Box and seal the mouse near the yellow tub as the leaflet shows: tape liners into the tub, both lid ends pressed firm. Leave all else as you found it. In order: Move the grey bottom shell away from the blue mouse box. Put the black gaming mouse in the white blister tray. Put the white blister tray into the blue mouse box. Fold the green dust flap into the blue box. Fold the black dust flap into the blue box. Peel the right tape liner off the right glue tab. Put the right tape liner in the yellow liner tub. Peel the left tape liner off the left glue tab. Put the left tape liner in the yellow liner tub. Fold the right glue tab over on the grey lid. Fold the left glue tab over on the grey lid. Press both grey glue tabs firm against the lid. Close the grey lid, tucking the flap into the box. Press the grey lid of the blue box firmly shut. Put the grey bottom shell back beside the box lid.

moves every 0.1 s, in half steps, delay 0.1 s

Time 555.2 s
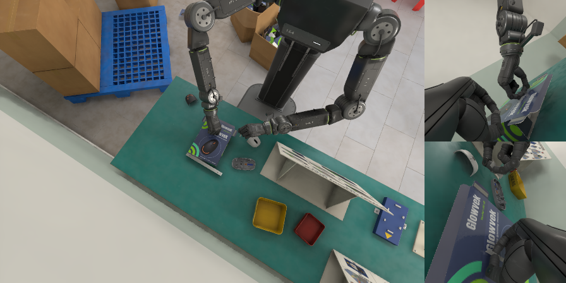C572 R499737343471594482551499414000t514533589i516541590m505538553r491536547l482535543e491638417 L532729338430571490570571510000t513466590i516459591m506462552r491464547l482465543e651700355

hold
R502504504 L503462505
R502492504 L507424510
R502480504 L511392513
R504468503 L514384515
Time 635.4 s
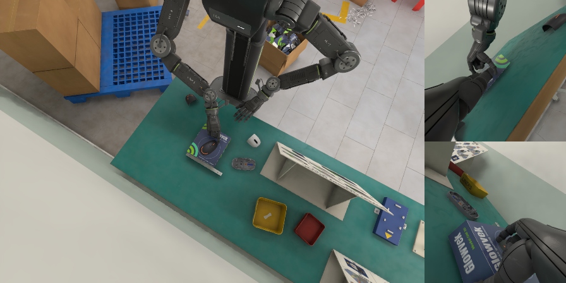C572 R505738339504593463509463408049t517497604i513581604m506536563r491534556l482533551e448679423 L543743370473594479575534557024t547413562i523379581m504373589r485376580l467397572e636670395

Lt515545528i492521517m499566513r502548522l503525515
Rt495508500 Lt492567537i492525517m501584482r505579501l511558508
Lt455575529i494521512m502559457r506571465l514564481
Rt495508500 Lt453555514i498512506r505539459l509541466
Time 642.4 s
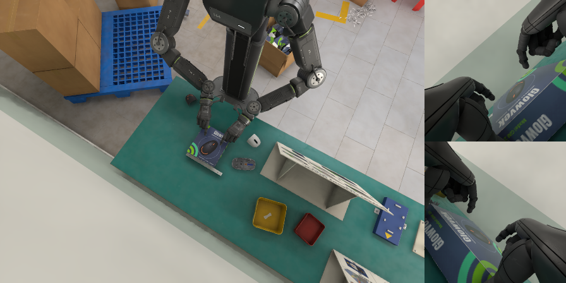C572 R492734346491577437489436424054t517491603i513580604m506536563r491534556l482533551e444690438 L515734331457578454553563557053t514507603i513419605m505463562r492467556l482467550e612695391

Rt494512501
Rt494514501 Lt498485501
Rt494516501
Rt494518501 Lt498484501
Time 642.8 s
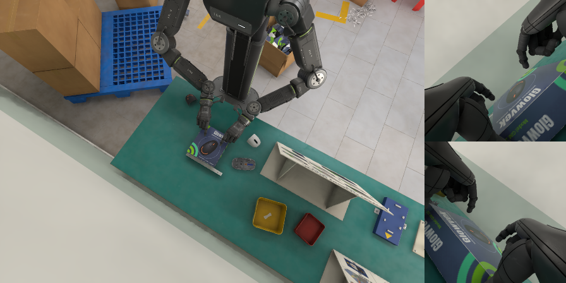C572 R492734345491578438488437423056t517490602i513580604m506536563r491534556l482533551e445690437 L515734330458578454553562558055t515508603i513419605m505463562r492467556l482467550e612694390

Rt493519501 Lt497483501
Rt493521501
Rt493522501
R487504482t494523500
Rt494524500
Rt495525500
hold
Rt496525500
hold
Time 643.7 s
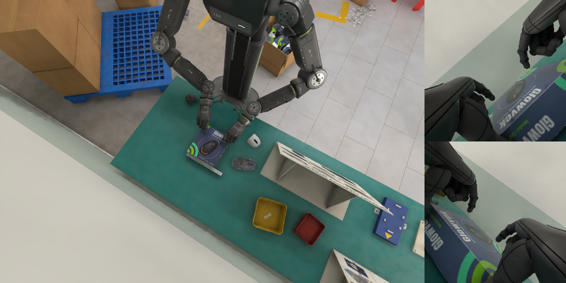C572 R492735346491578438488437423053t518492603i513580604m506536563r491534556l482533551e445690437 L515734330458579455553562558055t515509603i513419605m505463562r492467556l482467550e612694389

Rt496525500
Rt497525500
hold
Rt497525500
hold
Rt497525500
R487504477
R485504474t497526500
R484504472 L485504478
Rt496527500
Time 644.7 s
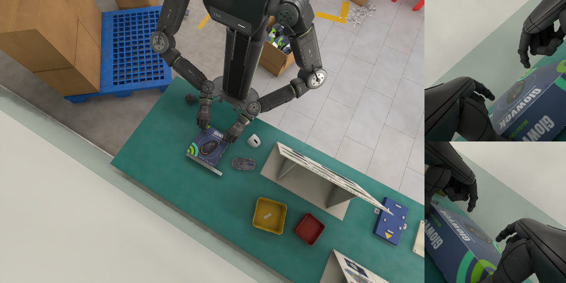C572 R491734346491578438488438423054t520492603i513580604m506536563r491534556l482533551e444690437 L515734330458579455553562558055t515509603i513419605m505463562r492467556l482467550e612694389

Rt496528500
Rt496530499
Rt496531499
hold
Rt496531498
Lt498483501
Rt496532497
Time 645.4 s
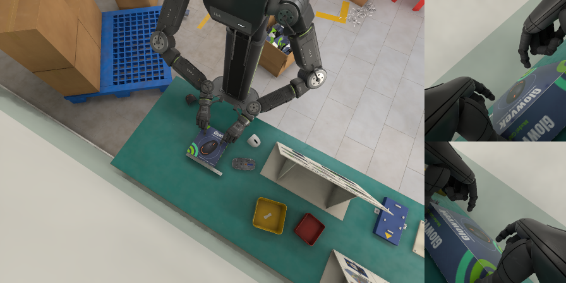C572 R491735346492579439489438422052t522493603i513580604m506536563r491534556l482533551e444690437 L515734330458579455553562558055t516509603i513419605m505463562r492467556l482467550e612694389

Rt496531498
Lt498483501
Rt495531498
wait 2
R496502487 L489504487
R504502498e505506502 L496504495
R511504510t495530498e505508506 L499504503t498483501
R515502517t496527498 L504502509
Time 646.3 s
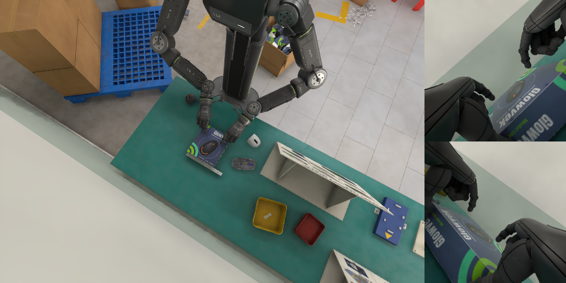C572 R492735347491578438489438423048t520498604i513580604m506536563r491534556l482533551e444690438 L515734331458578455553562558053t515506604i513419605m505463562r492467556l482467550e612694389

R518498524t497521498 L507500514t497486500
R516494534t497515499 L509500518e508510536
R501476548500498500500t497507500 L510498522t499491500e509508533
R483456561504496500500t496499500 L512496525t498493500
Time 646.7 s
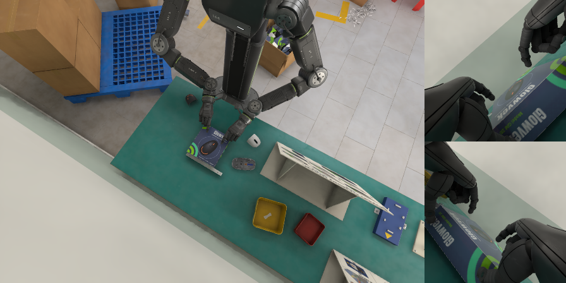C572 R495735351490577437488436424028t517518603i513580604m506536563r491534556l482533551e444691440 L517735333457577454553563557043t514497604i513419605m505463562r492467556l482467550e614694393

R466436567506494499500t496484501 L519484526499504498500t499494500
R453428569508492498500t498482500e420454545 L523474525503506496500t499504500
R448424567508492498500t499485500e416444547 L527458514505510493500t500509500
R446424568509492500500e420438550 L527448505507514492500t500510500
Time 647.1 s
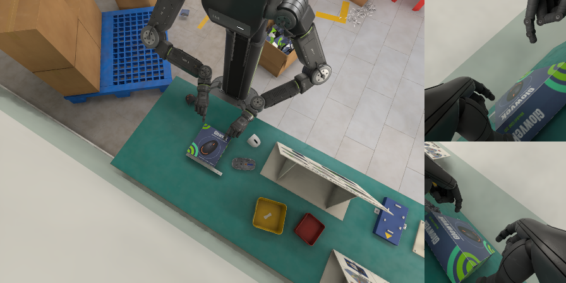C572 R489725362493579440491439421043t513503604i513581604m506536563r491534556l482533551e435688447 L520732337457578455554563556040t512494604i513419605m505463562r492467556l482467550e618692395

R448422567509492500500e427436555 L528440498509516491500
R446422568511492499500e432432561 L527438496509518491500t500503499
R446422568511492499500e436428566 L527436496508518489500
R449426564508494498500e443428567 L525440497508516489500
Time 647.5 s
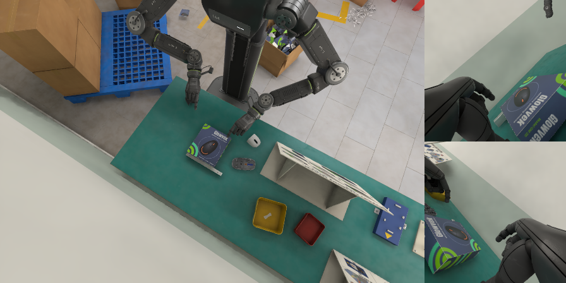C572 R481712373496583444494444417048t513498604i513581604m506536563r491534556l482533551e422677455 L525723337457582463562557554048t512501604i513419605m505463562r492467556l482467550e626679386

R464446546506496499500 L517456499
L509476500503506496500
R494490510
hold
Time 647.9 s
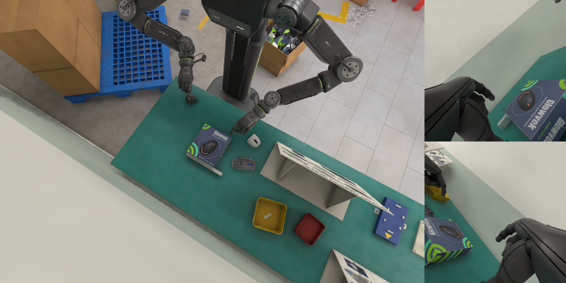C572 R475704380497585447496447415048t513498604i513581604m506536563r491534556l482533551e414668464 L527716336458585468568553551048t512502603i513419605m505463562r492467556l482467550e630666379

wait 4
R502498504 L502498504
R503498505
hold
R502498504
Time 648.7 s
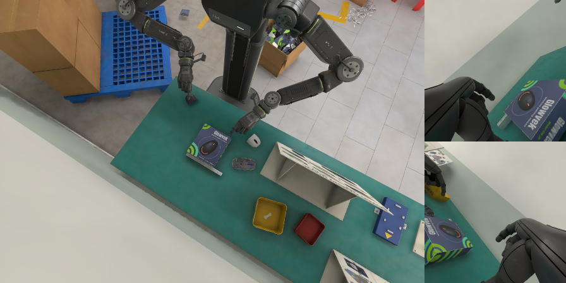C572 R475704380497585447496447415048t513498604i513581604m506536563r491534556l482533551e414667465 L528716336458585468568553551048t512502603i513419605m505463562r492467556l482467550e630665379

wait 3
Lt500502501i499498500
Lt500504501i499495500
Lt501506500i500494499
Lt500506499i500495499
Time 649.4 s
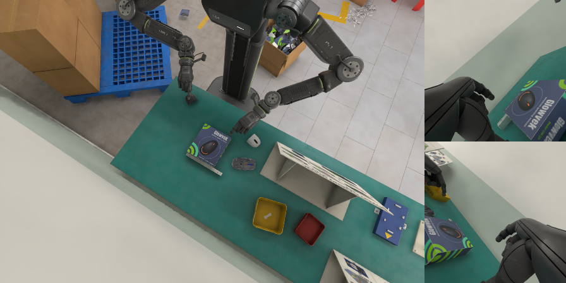C572 R475704380497585447496447415048t513498604i513581604m506536563r491534556l482533551e414667464 L528716336458585468568553551054t512505604i512415605m505463562r492467556l482467550e630665379

hold
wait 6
L497496504501500502500
L492490502502502508500
L482480504502506514500e496504497
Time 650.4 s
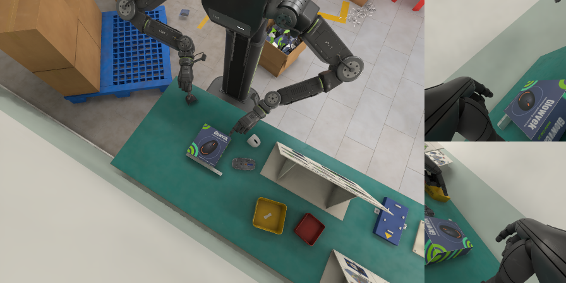C572 R475704380497585447496447415048t513498604i513581604m506536563r491534556l482533551e414667464 L527716337458585468567553551060t512510603i512411604m505463562r492467556l482467550e630666379

L474472506504512522500e493504495
L465464510508518527500e493502490
L460462515514522529500e491504491
L459464522520528528500e489506490
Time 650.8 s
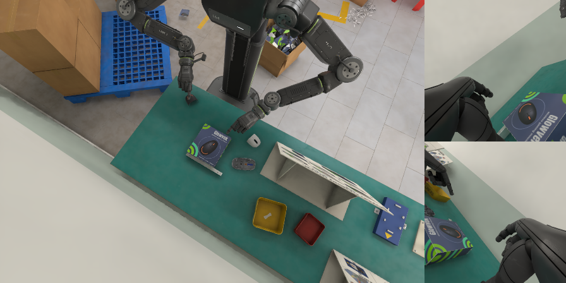C572 R475704380497585447496447415048t513498604i513581604m506536563r491534556l482533551e414667464 L522711337445580474564560549060t512510603i512411604m505463562r492467556l482467550e629666378

L461470530525532524500e486508489
L469484533531534514500e486510489
L477498531536534501500e484510485
L489516523541528485500e484508485
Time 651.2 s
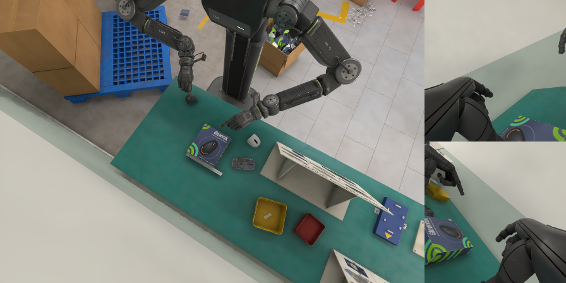C572 R475704380497585447496447415048t513498604i513581604m506536563r491534556l482533551e414667464 L516707342433574493564562546060t512510603i512411604m505463562r492467556l482467550e628666376

L503530510543518470500e481508484
L516544492544502457500e481506483
L531554467542484449500e482504482
L542554444536466445500e482500480
